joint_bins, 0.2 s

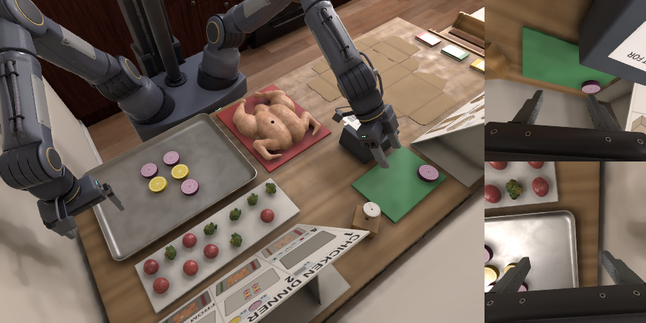R joints 15 21 -7 82 -17 70 -16, 461 -420 139, 0 0 -100, 0 -100 0, 110. L joints 5 47 9 67 -59 38 -131, 726 286 107, 60 20 -78, -31 95 0, 67. Torso joints 491. Base. Camera 905 -255 742, -51 28 -82, 56 83 -7

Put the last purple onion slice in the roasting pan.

128 128 128 128 128 128 128 255 142 146 138 87 141 137 96 156 128 128 128 128
